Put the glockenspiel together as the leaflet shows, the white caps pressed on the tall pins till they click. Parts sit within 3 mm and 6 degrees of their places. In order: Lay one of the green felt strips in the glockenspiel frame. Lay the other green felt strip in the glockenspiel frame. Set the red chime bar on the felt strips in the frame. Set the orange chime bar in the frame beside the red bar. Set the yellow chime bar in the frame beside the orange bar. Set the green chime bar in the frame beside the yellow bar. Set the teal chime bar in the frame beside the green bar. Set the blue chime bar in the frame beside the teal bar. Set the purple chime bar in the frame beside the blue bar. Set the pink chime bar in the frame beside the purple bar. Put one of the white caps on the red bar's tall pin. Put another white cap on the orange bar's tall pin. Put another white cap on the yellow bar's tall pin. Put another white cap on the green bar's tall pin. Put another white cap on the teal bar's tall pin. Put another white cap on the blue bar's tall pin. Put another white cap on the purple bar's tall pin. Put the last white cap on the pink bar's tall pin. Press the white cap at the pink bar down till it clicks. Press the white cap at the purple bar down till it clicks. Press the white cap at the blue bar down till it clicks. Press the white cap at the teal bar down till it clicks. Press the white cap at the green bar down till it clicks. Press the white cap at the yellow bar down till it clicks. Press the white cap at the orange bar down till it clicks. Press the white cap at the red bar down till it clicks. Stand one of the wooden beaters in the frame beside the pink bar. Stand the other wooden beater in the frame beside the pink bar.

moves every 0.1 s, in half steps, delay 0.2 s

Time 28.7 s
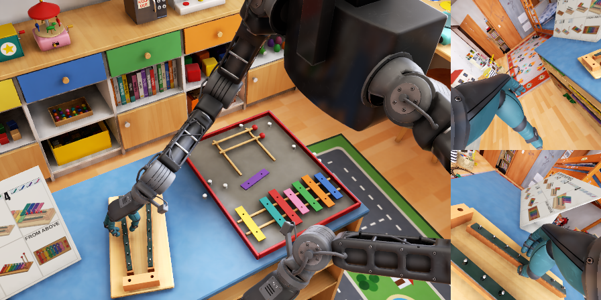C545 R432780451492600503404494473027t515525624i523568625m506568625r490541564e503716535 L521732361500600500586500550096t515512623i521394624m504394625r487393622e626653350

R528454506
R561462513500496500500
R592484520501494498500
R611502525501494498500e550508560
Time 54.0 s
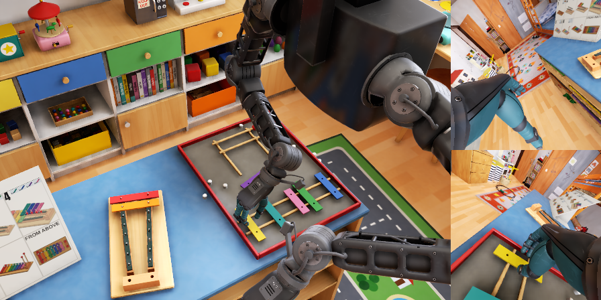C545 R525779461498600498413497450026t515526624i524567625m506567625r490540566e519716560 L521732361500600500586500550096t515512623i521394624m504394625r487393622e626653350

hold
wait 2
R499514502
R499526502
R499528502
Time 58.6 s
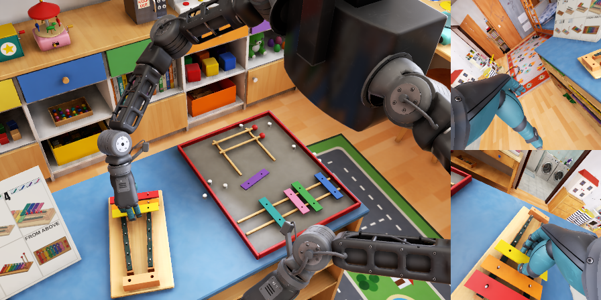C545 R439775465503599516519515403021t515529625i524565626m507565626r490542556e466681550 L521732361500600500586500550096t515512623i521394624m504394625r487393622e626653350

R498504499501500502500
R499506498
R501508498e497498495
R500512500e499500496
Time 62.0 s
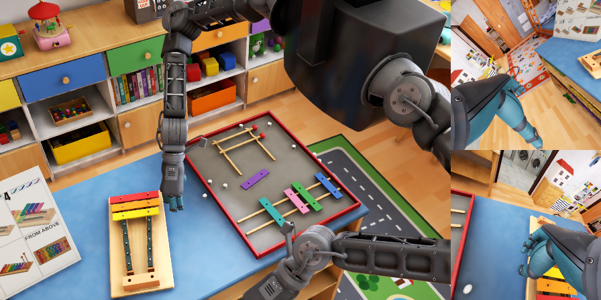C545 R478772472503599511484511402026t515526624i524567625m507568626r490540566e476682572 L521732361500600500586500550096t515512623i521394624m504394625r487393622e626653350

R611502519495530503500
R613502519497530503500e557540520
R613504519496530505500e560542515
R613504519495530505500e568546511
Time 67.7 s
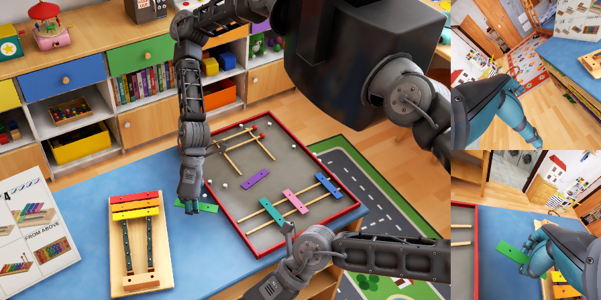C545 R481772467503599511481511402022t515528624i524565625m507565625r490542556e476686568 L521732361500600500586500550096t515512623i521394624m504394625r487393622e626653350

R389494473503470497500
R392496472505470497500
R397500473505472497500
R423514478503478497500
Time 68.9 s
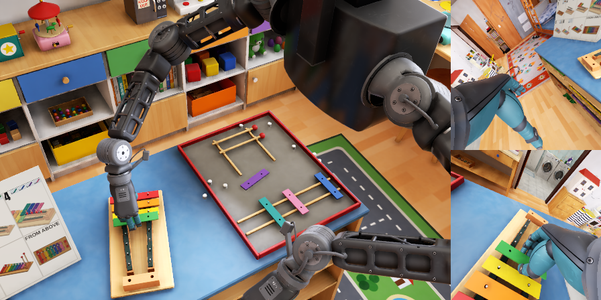C545 R440775457503599516519516403022t515528624i524565625m507565625r490542556e465682543 L521732361500600500586500550096t515512623i521394624m504394625r487393622e626653350

R499508498
R499510498
R500510500
R500512500
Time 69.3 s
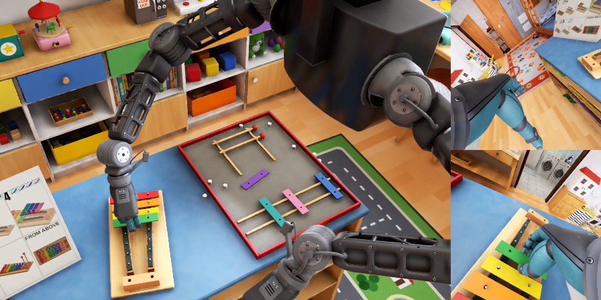C545 R440777457502598517518517403022t515528624i524565625m507565625r490542556e465683542 L521732361500600500586500550096t515512623i521394624m504394625r487393622e626653350

R500512500
R500510500
hold
R500500500
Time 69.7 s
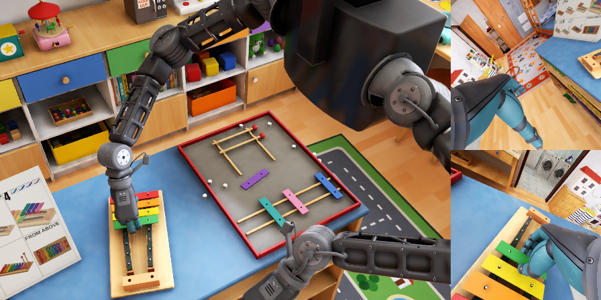C545 R440779457503598517518517403022t515528624i524565625m507565625r490542556e466684541 L521732361500600500586500550096t515512623i521394624m504394625r487393622e626653350

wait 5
Rt500506499i500497499m499497499r500501500
R500498500t500501500i500499500m500499500r500501500
R500494500t500498500i500502500m500502500r500499500
R502486501r500499500
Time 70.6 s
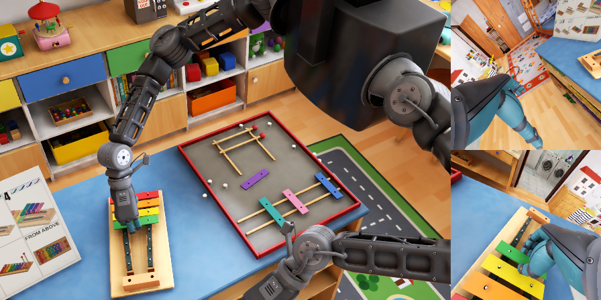C545 R440779457502598517518517403023t515527624i524565625m506565625r490543556e466684541 L521732361500600500586500550096t515512623i521394624m504394625r487393622e626653350

R510468503498504499500
R526454505498508499500i500501500r500500501
R557466512498520501500r500499505
R589490515497530503500r500500507
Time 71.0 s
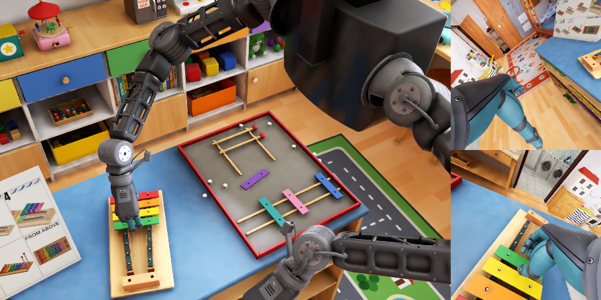C545 R441774457503599516517516403025t515526624i524567625m507567625r490542556e465682543 L521732361500600500586500550096t515512623i521394624m504394625r487393622e626653350

R610504516495536503500r500500507
R612504517495536503500m500501500r500499505
R608502516495538505500r500499503
R608504516495538505500r500499502
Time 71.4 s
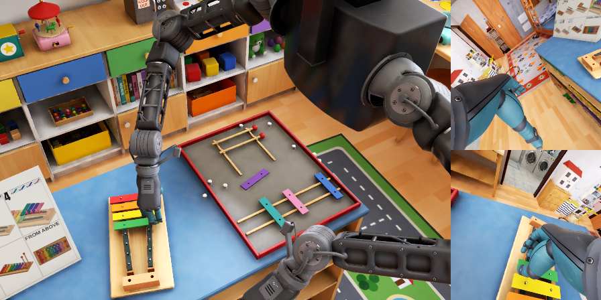C545 R462772460504599513493513401026t515526624i524567626m507567625r490541564e468681558 L521732361500600500586500550096t515512623i521394624m504394625r487393622e626653350

R610504516495538505500
R608504516495538505500r500500501
R606502515495536505500
R608504516495536505500e562550517
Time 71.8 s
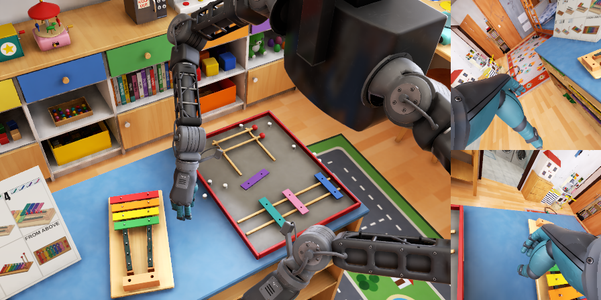C545 R485772463503600509466509406026t515526624i524567626m507568625r490540566e479690567 L521732361500600501586500550096t515512623i521394624m504394625r487393622e626653350

R608504516495536505500e566550510
R610504516495538505500e573552506
R608502516495538505500e579552501
R608502516495536505500e584550497
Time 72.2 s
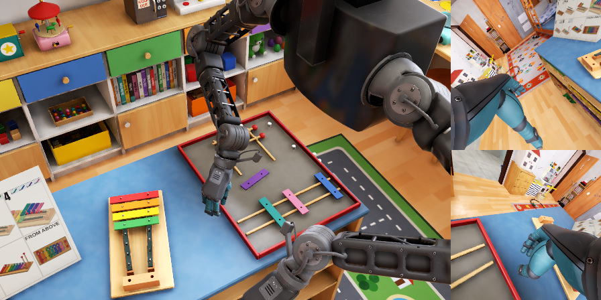C545 R507772467502600504442505418026t515526624i524567626m507568625r490540566e493701570 L521732361500600500586500550096t515512623i521394624m504394625r487393622e626653350

R608502516495536505500e588548491
R610506516496536505500e591544486
R601512516496534505500
R590516513496530505500
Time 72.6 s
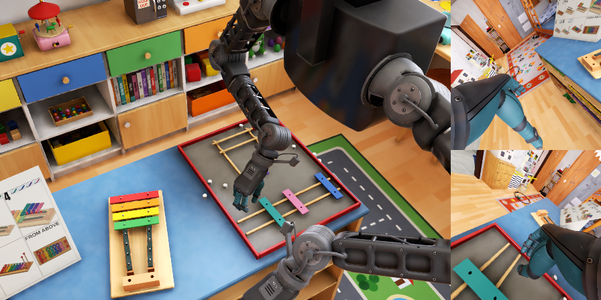C545 R526773469500600500425500434026t515526624i524567626m507568625r490540566e506708569 L521732361500600500586500550096t515512623i521394624m504394625r487393622e626653350

R562530509497520503500
R534538505499510502500
R510528503
hold
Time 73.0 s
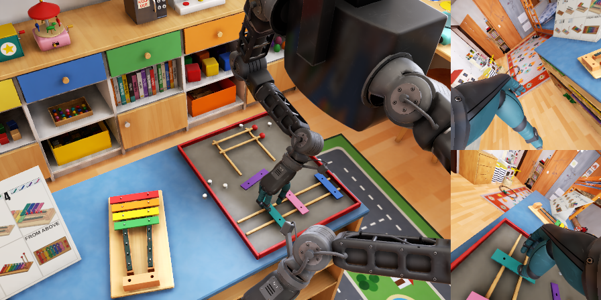C545 R543777472497600498414497449026t515526624i524567626m507568625r490540566e523714566 L521732361500600500586499550096t515512623i521394624m504394625r487393622e626653350

hold
hold
R498512499
R498524499498498499500
R500528500
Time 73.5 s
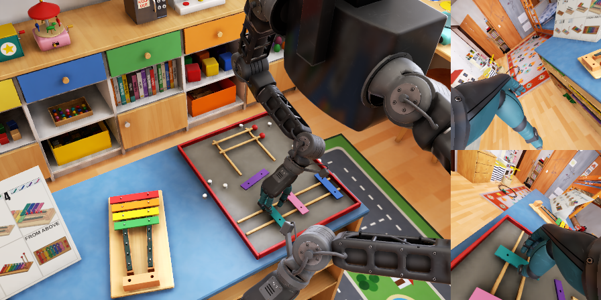C545 R543780472497600499414497449026t515526624i524567626m507568625r490540566e525715565 L521732361500600500586500550096t515512623i521394624m504394625r487393622e626653350

R500522500e494502492
hold
hold
hold
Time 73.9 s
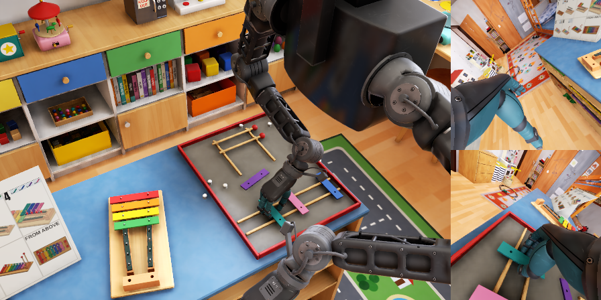C545 R543785472497600498414496449026t515526624i524567626m507568625r490540566e524715565 L521732361500600500586500550096t515512623i521394624m504394625r487393622e626653350

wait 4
R502500501
hold
hold
hold
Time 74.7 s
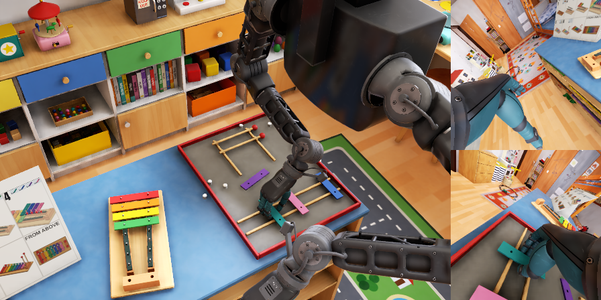C545 R543785472497600498414496449026t515526624i524567626m507568625r490540566e524715564 L521732361500600500586500550096t515512623i521394624m504394625r487393622e626653350

Rt500504500i500494500m500495500
hold
Rt500504500i500494500
Rt500503499i499498499m499500499
Rt501508498i499497499m499498499r500500498
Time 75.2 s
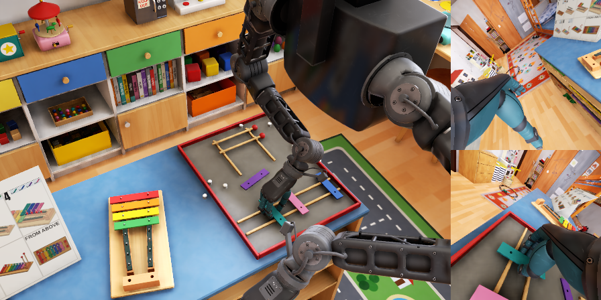C545 R543785472497600498414496449023t515526625i524564626m507565626r490540566e524715564 L521732361500600500586500550096t515512623i521394624m504394625r487393622e626653350

Rt501513497i499495498m499496498r500500497
R498486499t501512497
R494458498500498500500t501512497i499493498m500495498r500500497
R473444492502492499500r500500497
R439452487505480497500
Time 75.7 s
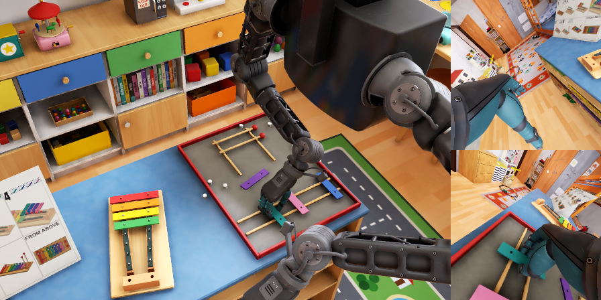C545 R543784472497600498414496449022t515528624i524565626m506565625r490540563e524715564 L521732361500600500586500550096t515512623i521394624m504394625r487393622e626653350

R408470479505470497500r500500497e416474512
R392484476503464497500e404466508
R391492476503462497500e405462505
R392494476505464495500r500501498e410458502
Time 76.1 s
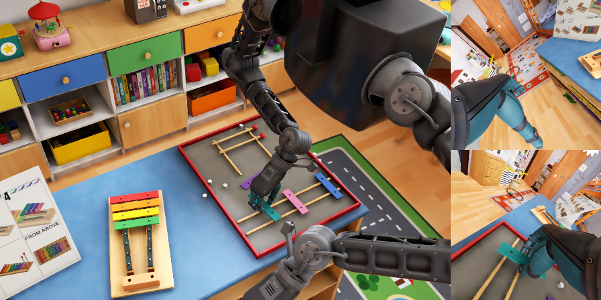C545 R533775469499600500421499438022t515528624i524564626m506565625r490540560e514712567 L521732361500600500586500550096t515512623i521394624m504394625r487393622e626653350

R393494474505464495500e416456497
R391494474505462495500e419452492
R391494476505462495500r500501498e422450489
R391492476504464495500e426448481
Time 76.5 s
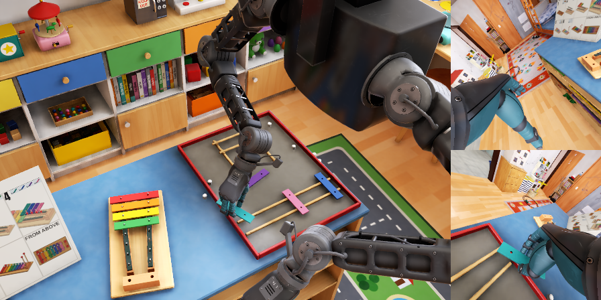C545 R511773464501600503441503420022t515528624i524564626m506565625r490541558e496704567 L521732361500600500586500550096t515512623i521394624m504394625r487393622e626653350

R393492474504464495500
R393494474505464495500
R395494475505464495500
R393492474504462495500
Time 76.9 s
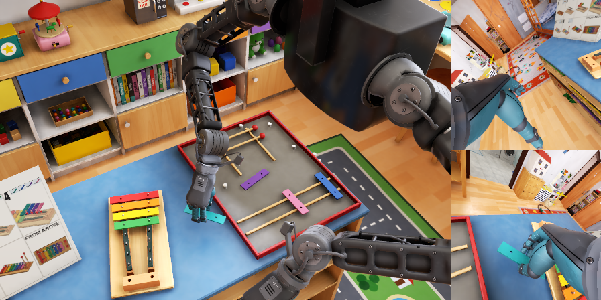C545 R486772459503600508467508406022t515528624i524564626m506565625r490542556e477691562 L521732361500600500586500550096t515512623i521394624m504394625r487393622e626653350

R392492476504462495500
R392494476505464495500
R397496475505464495500
R399498476505464495500
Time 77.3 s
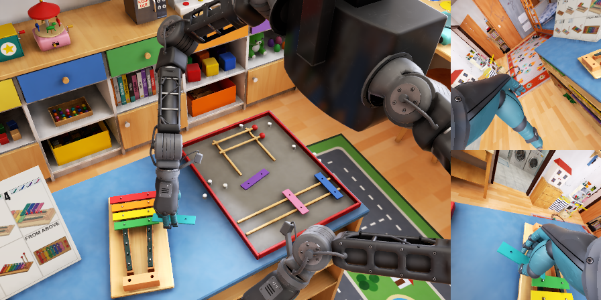C545 R466771454503599511491512401022t515528624i524564626m506565625r490542556e468683555 L521732361500600500586500550096t515512623i521394624m504394625r487393622e626653350

R417506479503470497500
R448522485501480498500
R479530494500490500500
R494518500502496501500
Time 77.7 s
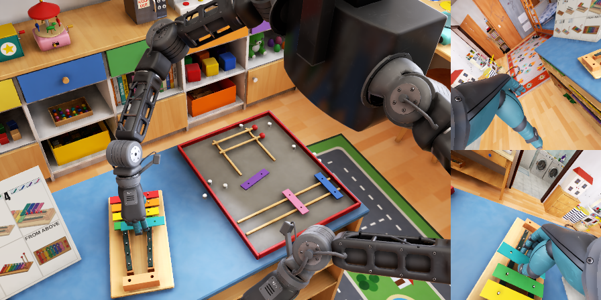C545 R445771449503599516515515402022t515528624i524564626m506565625r490542556e464680541 L521732361500600500586500550096t515512623i521394624m504394625r487393622e626653350

hold
hold
hold
R502502501499502502500
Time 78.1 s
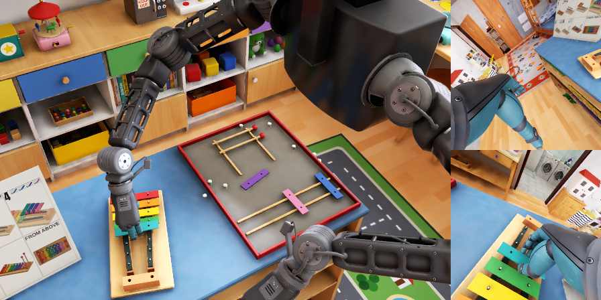C545 R442775449503599516519515403022t515528624i524564626m506565625r490542556e465683536 L521732361500600500586500550096t515512623i521394624m504394625r487393622e626653350

R501502498499504504500
R501502498499504504500
R501504498
R500506500499502502500
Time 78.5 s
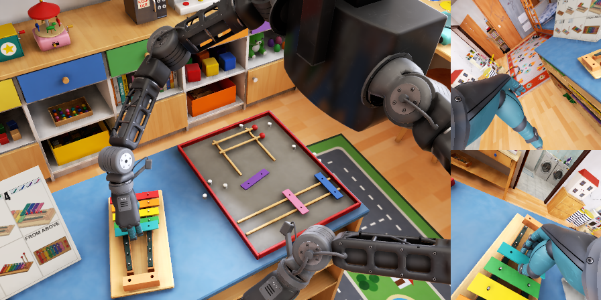C545 R442775448501599516517515403022t515528624i524564626m506565625r490542556e465682537 L521732361500600500586500550096t515512623i521394624m504394625r487393622e626653350

R500508500
R500510500500500500500
R500512500
R500510500
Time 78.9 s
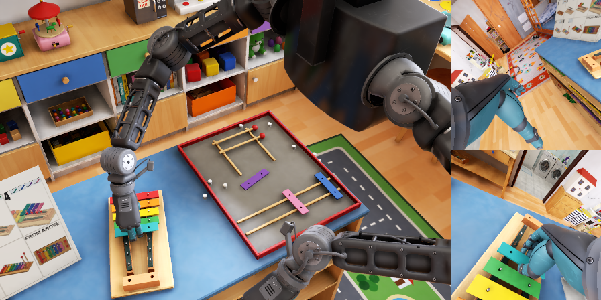C545 R442776448500599516516515402022t515528624i524564626m506565625r490542556e465683537 L521732361500600500586500550096t515512623i521394624m504394625r487393622e626653350

R500510500
R500508500
hold
R500500500t500512497m500496499r500501500
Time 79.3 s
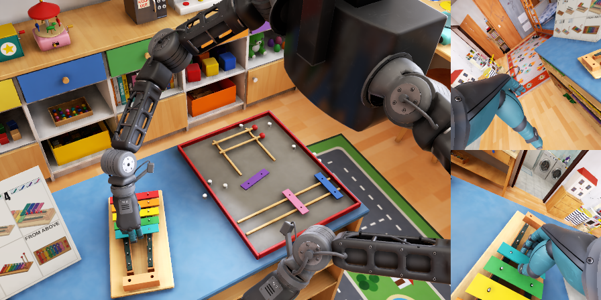C545 R442779448501599516516515403022t515528624i524564626m506565625r490542556e466684536 L521732361500600500586500550096t515512623i521394624m504394625r487393622e626653350

hold
hold
hold
hold
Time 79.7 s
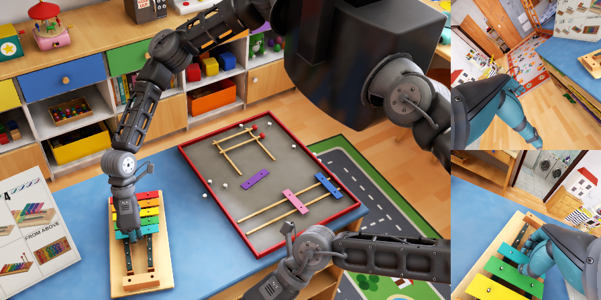C545 R442779448501599516516515403022t515528624i524564626m506565625r490543556e466684536 L521732361500600500586500550096t515512623i521394624m504394625r487393622e626653350

hold
Rt500507498i499495499m500497499
Rt500502500i500499500m500499500
R500498500t500498500i500502500m500502500
Rt500498500i500502500
Rm500502500
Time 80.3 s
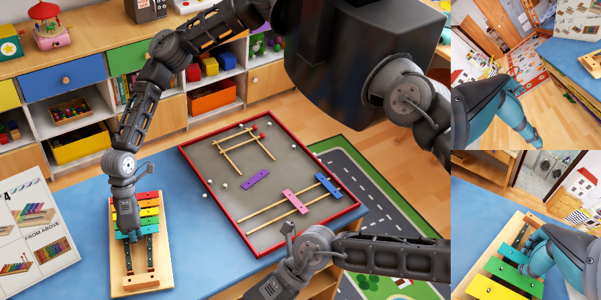C545 R442779448501599516516515403024t515527624i524565626m506566626r490543556e466684536 L521732361500600500586500550096t515512623i521394624m504394625r487393622e626653350

Ri500502500r500499502
Rr500499505
R500496500r500497506
R504484501r500498506
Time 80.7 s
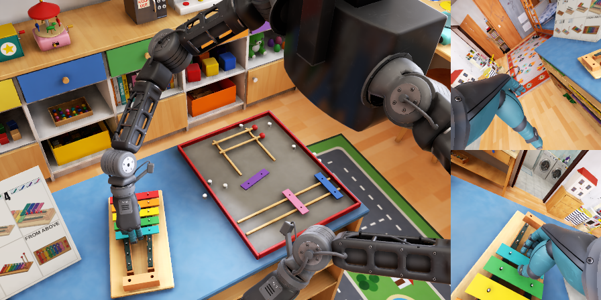C545 R442779448501599516516515403027t515526624i524567626m506568625r490542557e466684536 L521732361500600500586500550096t515512623i521394624m504394625r487393622e626653350

R515464506500504500500r500499505
R532454513499508502500r500500504
R564470524498516501500
R595492533498522501500
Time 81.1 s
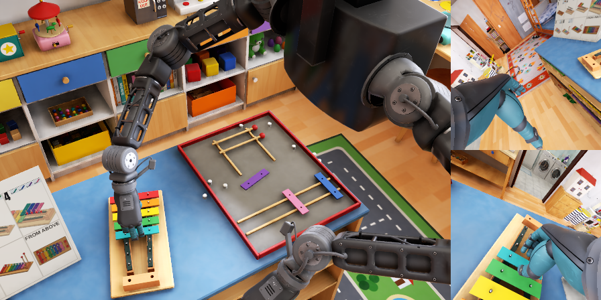C545 R444774449501599516514515402027t515526624i524568626m506568625r490540564e465682539 L521732361500600500586500550096t515512623i521394624m504394625r487393622e626653350

R612504538496524501500
R610504537496524501500
R608504537496526501500
R606504536498526501500
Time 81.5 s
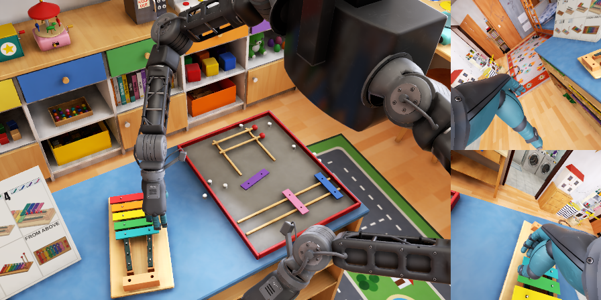C545 R463771456501599513500513401027t515526624i524568626m506568625r490540566e466681552 L521732361500600501586500550096t515512623i521394624m504394625r487393622e626653350

R608504537497526503500
R606502536495524503500
R606502536495524503500e551532541
R606504536498526501500e551532533
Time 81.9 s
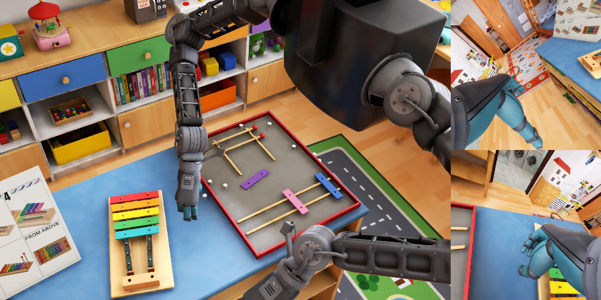C545 R486772463502599511481511402027t515526624i524568626m506568625r490540566e475687564 L521732361500600500586500550096t515512623i521394624m504394625r487393622e626653350

R606504536497526503500e556534530
R608502537497526503500
R608502537497524503500
R608502537495524503500
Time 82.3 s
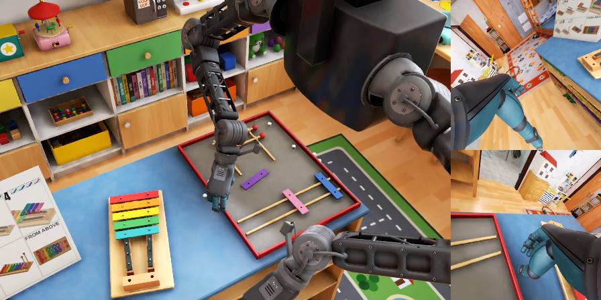C545 R510772472502600507461507408027t515526624i524568626m506568625r490540566e489695573 L521732361500600500586500550096t515512623i521394624m504394625r487393622e626653350

R608504537495524503500
R608504538498524501500e571530514
R608502537498524501500e571528507
R606502536497526503500e576526505
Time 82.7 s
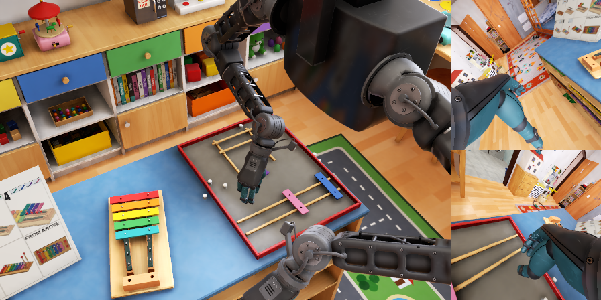C545 R533772479501600504446504416027t515526624i524568626m506568625r490540566e504702578 L521732361500600501586499550096t515512623i521394624m504394625r487393622e626653350

R608504537497526503500e582524504
R608504537497524503500e584522503
R608502537497524503500e585518501
R608502537497524503500e586514497
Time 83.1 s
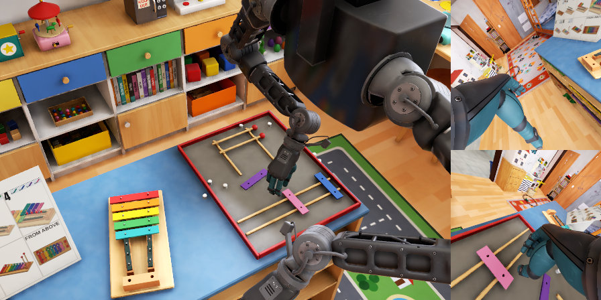C545 R552773486500600502433502426027t515526624i524568626m506568625r490540566e516706578 L521732361500600500586500550096t515512623i521394624m504394625r487393622e626653350

R608502537497524503500e587510493
R606506536497524503500e586506491
R600510534496524501500e580502487
R587518531498520501500e569502484
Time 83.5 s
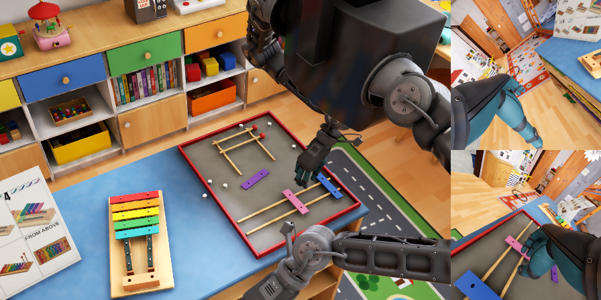C545 R577773494498600499420498441027t515526624i524568626m506568625r490540566e538709577 L521732361500600500586500550096t515512623i521394624m504394625r487393622e626653350

R557532520499512502500
R528536510500506500500
R507524504
hold
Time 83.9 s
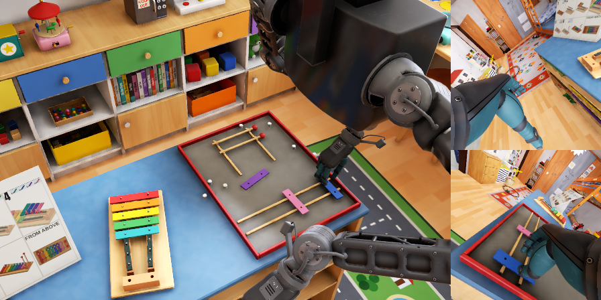C545 R590778498497600498414496449027t515526624i524568626m506568625r490540566e549710574 L521732361500600500586500550096t515512623i521394624m504394625r487393622e626653350

R500502500
hold
R498504499
R500514500500502500500
R502524501500504500500
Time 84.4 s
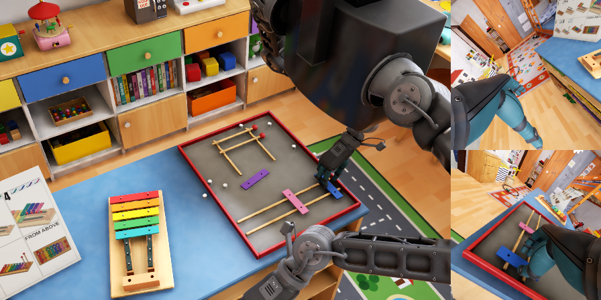C545 R590780499497600498414497449027t515526624i524568626m506568625r490540566e549710574 L521732361500600500586500550096t515512623i521394624m504394625r487393622e626653350

R502524499
R501520498
hold
hold
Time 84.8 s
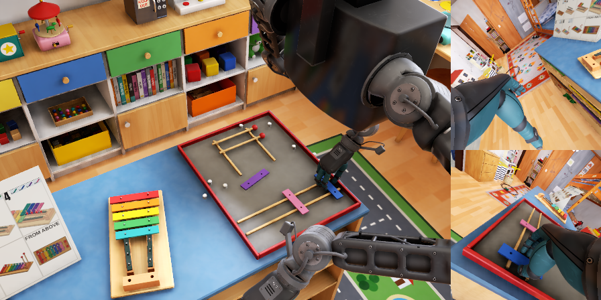C545 R590783499497600498413497451027t515526624i524568626m506568625r490540566e550710573 L521732361500600500586500550096t515512623i521394624m504394625r487393622e626653350

hold
hold
Rt500504500i500493500m500495500
hold
Rt500504500i500493499m500494499
